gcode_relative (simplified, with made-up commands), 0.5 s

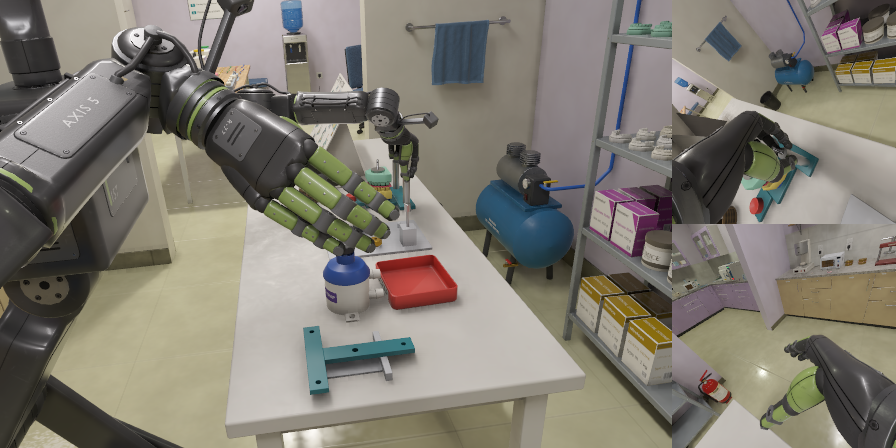R 418 -345 328, 73 18 -66, 24 -97 0, 96, tips 15 -12 123, 21 106 124, 4 106 125, -13 107 122, -28 104 102. L 653 369 92, 2 6 -100, -57 -82 -6, 8, tips 20 -35 124, 22 -59 124, 1 -57 125, -9 -39 66, -20 -38 59. Base. Camera 355 -784 497, 9 91 -41, 99 -13 -6

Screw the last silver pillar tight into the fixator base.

T2 G91 G1 X0.3 Y0.1 Z-0.3 A0.0 B0.0 C0.0 S0.0
T2 M100 (thumb) -6.0 -4.1 -1.6
T2 M100 (index) -0.1 6.7 -2.1
T2 M100 (middle) 1.7 1.2 -0.5
